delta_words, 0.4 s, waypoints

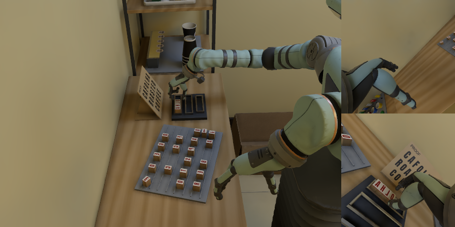R -20 843 1176, -1 100 -1, -100 -1 5, 18, tips 12 17 105, 13 60 105, 5 36 59. L 110 511 411, 0 100 0, 100 0 -3, 81, tips 13 10 103, 18 -89 104, 3 -89 105. Base. Camera 903, -4 62 79, 100 6 0

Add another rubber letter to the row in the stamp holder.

R right 1 up 18 near 57 cw 3 close 1t500500500i500500500m500500503 L right 0 tipaway 0 B500500500
